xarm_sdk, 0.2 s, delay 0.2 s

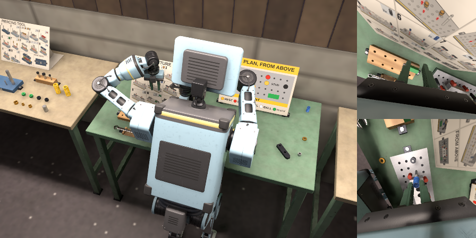R 282 116 153, 0 0 -100, 100 0 0, 16. L 380 339 169, 0 0 -100, 23 -97 0, 30. Base. Camera -947 -322 1468, 64 25 -73, 33 -94 -4
right.set_servo_cartesian([282.2, 116.0, 153.3, 179.9, 0.0, 90.2])
right.set_gripper_position(124)
left.set_servo_cartesian([379.9, 338.7, 168.9, 180.0, -0.1, 13.3])
left.set_gripper_position(230)
base.move(0.0, 0.0, 0.0)

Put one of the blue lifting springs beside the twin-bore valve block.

right.set_servo_cartesian([282.2, 115.8, 143.4, 179.9, 0.0, 90.2])
right.set_gripper_position(0)
left.set_servo_cartesian([380.0, 338.8, 168.9, 180.0, -0.1, 13.3])
